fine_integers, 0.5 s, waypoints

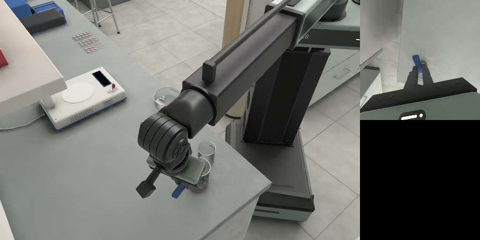R 712 -400 153, -28 10 -95, -31 -95 0, 15. Camera 1092 -348 767, -68 -11 -72, -14 99 -1
71214,-39972,15268,-30183,4811,4615,1462

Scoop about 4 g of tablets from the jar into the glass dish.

71128,-39979,17056,-30190,4812,4580,0
